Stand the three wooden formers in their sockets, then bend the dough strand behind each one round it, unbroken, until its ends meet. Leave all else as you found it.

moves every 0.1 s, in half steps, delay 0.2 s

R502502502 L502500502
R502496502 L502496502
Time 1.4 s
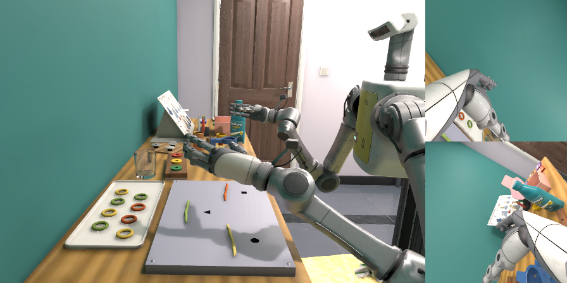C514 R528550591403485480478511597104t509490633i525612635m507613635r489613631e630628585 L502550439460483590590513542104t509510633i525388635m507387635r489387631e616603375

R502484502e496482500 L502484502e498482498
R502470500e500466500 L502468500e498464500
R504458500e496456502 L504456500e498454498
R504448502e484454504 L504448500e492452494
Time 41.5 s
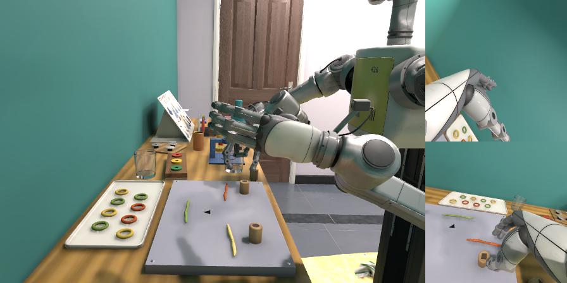C514 R523579490491593463404502527053t513516634i526585635m507585635r489543571e551555590 L516525399439483577576513563104t509510633i525388635m507387635r489387631e642579364

R456484591494484496500e550448609
R458484591494484496500e552440599
R460484595496486496500
R460482595496486496500
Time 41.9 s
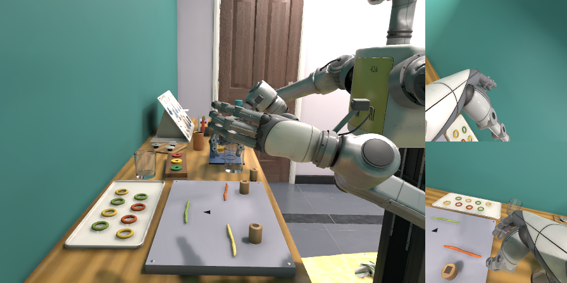C514 R513574509499591459401506515053t513516634i526585635m507585635r489543571e561543614 L516525399439483577576513563104t509510633i525388635m507387635r489387631e643578364

R462482595494484496500
R464482595496486496500
R466480595496486496500
R466478595496486496500
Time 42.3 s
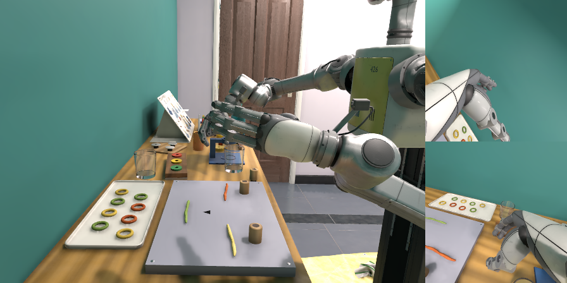C514 R504570530507590457401510503053t513516634i526585635m507585635r489543571e573530629 L516525399439483577576513563104t509510633i525388635m507387635r489387631e643578364

R468480595496486496500
R471482586496486496500
R477484576496488498500
R483488560498492498500e508468506
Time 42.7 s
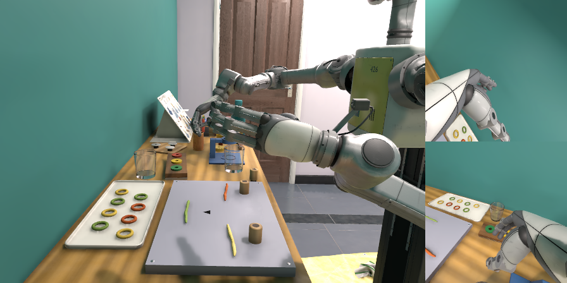C514 R497566550515588455401513492053t513516634i526585635m507585635r489543571e581517636 L516525399439483577576513563104t509510633i525388635m507387635r489387631e643579364

R489492540500494498500
R494496522
R498500508500498500500
hold
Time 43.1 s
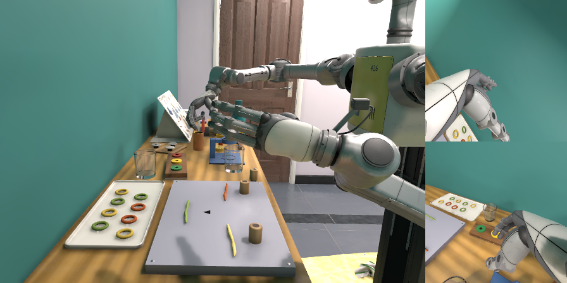C514 R493563562519587455402514485053t513516634i526585635m507585635r489543571e583512638 L516525399439483577576513563104t509510633i525388635m507387635r489387631e643578365

hold
hold
hold
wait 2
R504502498
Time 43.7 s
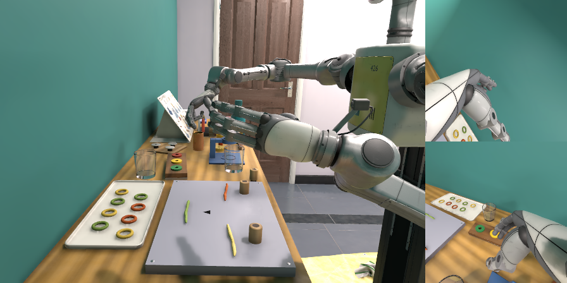C514 R493563562520587455402514485053t513516634i526585635m507585635r489543571e583513638 L516525399439483577576513563104t509510633i525388635m507387635r489387631e643578365

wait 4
Lr500509501
Lr499540495
Li501500500r500565467
Lr500553446
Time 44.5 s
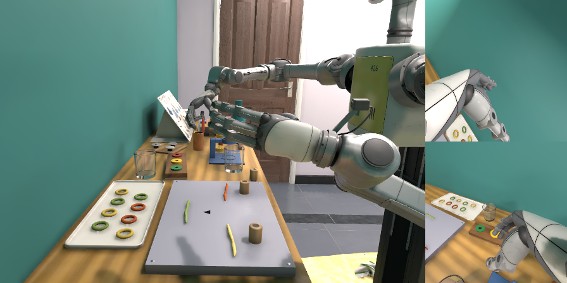C514 R493563562520587455402514485053t513516634i526585635m507585635r489543571e583513638 L516525399439483577576513563104t509510633i525388635m507387635r489394632e643578365

Lr502524454
Lr501504477
Lr501501493
Lr500499495
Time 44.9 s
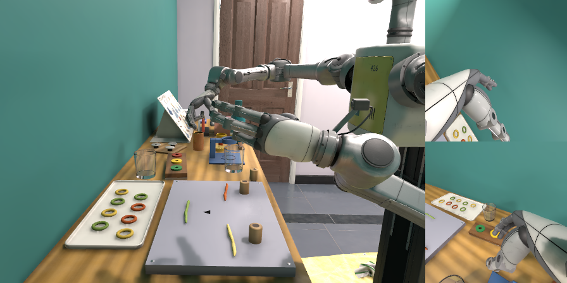C514 R493563562520587455402514485053t513516634i526585635m507585635r489543571e583513638 L516525399439483577576513563104t509510633i526388635m507387635r489457578e643578365

L502500502
L500496508498502504500
L498490518494504508500
L497482532488506514500
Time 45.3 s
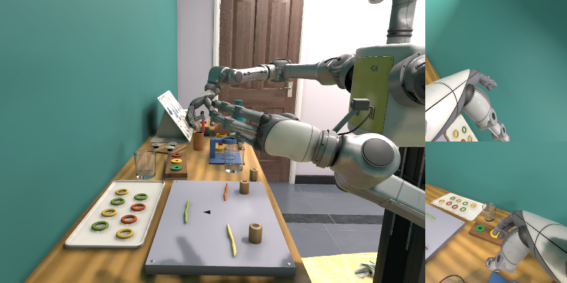C514 R493563562520587455402514485053t513516634i526585635m507585635r489543571e583513638 L516525399439483577577513563104t509510633i526388635m507387635r489456572e642578365

L495474546484508520500
L495466560478510526500
L497458574475510532500
L500452590471512540500
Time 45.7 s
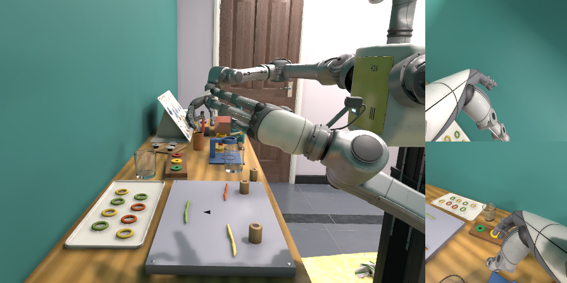C514 R493563562520587455402514485053t513516634i526585635m507585635r489543571e583513638 L514520408445483582577529557104t509510633i526388635m507387635r489456572e634580366

L504450604467516547500
L512446618463516555500
L524444630461516561500
L536446641459518569500e384490528
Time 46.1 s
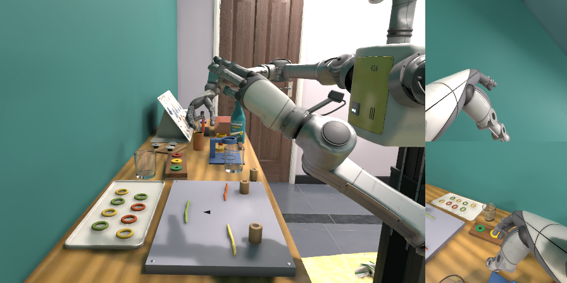C514 R493563562520587455402514485053t513516634i526585635m507585635r489543571e583513638 L515509429458488590567563539104t509510633i526388635m507387635r489456572e617581370

L549452649459518575500e377484534
L561460657457520581500e373470536
L575468659457522589500e373454542
L587484659460524597500e373442546
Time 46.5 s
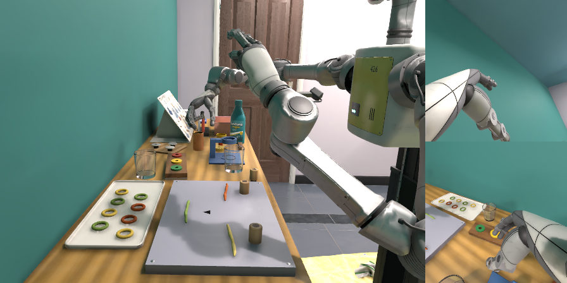C514 R493563562520587455402514485053t513516634i526585635m507585635r489543571e583513638 L523498461473499596526596508104t509510633i526388635m507387635r489456572e591578377

L595502652462526601500e375432550
L598520642464528603500
L600538630464532607500
L596558614466536609500
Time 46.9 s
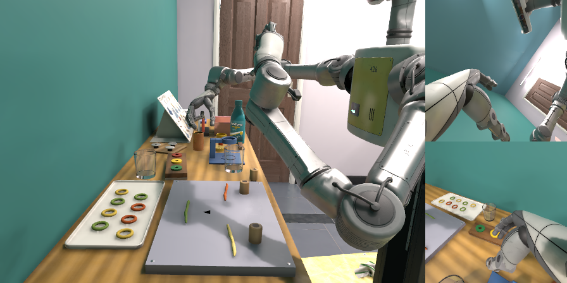C514 R493563562520587455402514485053t513516634i526585635m507585635r489543571e583513638 L542497495485513598454587481104t509510633i526388635m506387635r489456572e565565389

L588574597468542609500
L571584577468546607500
L553592559466548605500
L533594539464550601500e439368571
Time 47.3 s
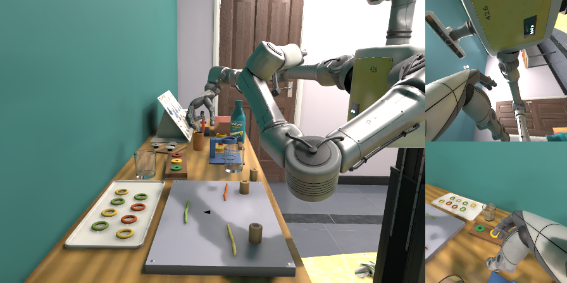C514 R493563562520587455402514485053t513516634i526585635m507585635r489543571e583513638 L562511519495529596403520489104t509510633i526388635m506387635r489456572e545544404

L512590522462552595500e453370571
L492582506459552587500e465372571
Re496498498 L474572494457550581500e477376568
L460556485457548575500e489382564
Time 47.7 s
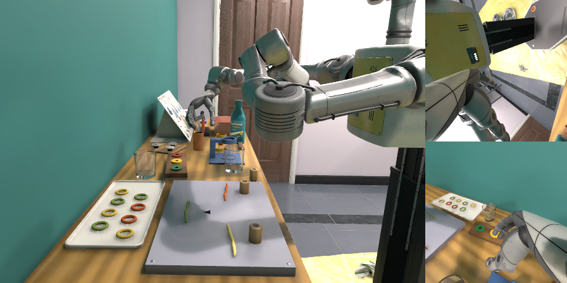C514 R493563562520587455402514485053t513516634i526585635m507585635r489543571e583513638 L568532527501551586418451530104t509510633i526388635m506387635r489456572e534517419

L452538479457544567500
L448526475457538561500
L446512473457532555500
L446500475459526549500
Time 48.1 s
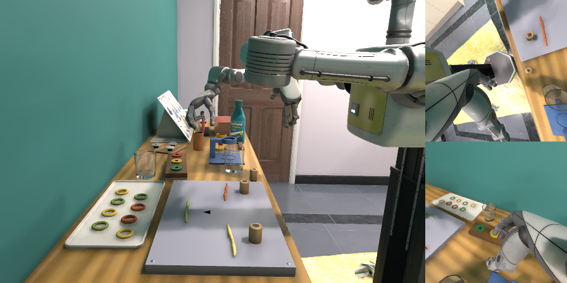C514 R493563562520587454402514485053t513516634i526585635m507585635r489543571e583512638 L557544523494575566470435570104t509510633i526388635m506387635r489456572e533495431

L450492477463522541500
L460486479469518533500
R502500498 L466484481474512526500
L474486484480508520500
